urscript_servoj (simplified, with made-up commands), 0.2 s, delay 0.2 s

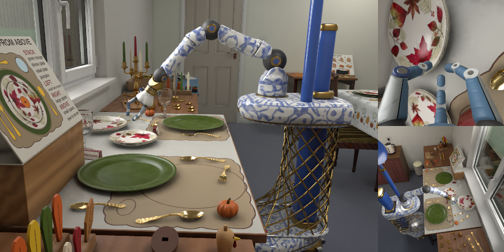R joints 6 60 9 80 -46 9 -139, 748 -3 66, 56 -1 -83, -83 2 -56, 26, tips 0 -28 147, 15 8 147, -15 9 147. Torso joints 557. Base. Camera 477 1662 457, -1 -97 -25, -100 0 2
servoj([0.1007, 1.0476, 0.1592, 1.3902, -0.8058, 0.1603, -2.4179])
rq_move(208)
set_thumb([0.000, -0.028, 0.147])
set_index([0.015, 0.008, 0.147])
set_middle([-0.015, 0.009, 0.147])
set_torso([0.557])
set_base([0.000, 0.000, 0.0000])

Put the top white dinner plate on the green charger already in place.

rq_move(215)
set_thumb([0.000, -0.045, 0.147])
set_index([0.005, 0.003, 0.146])
set_middle([-0.006, 0.003, 0.146])
set_base([0.000, 0.000, 0.0002])
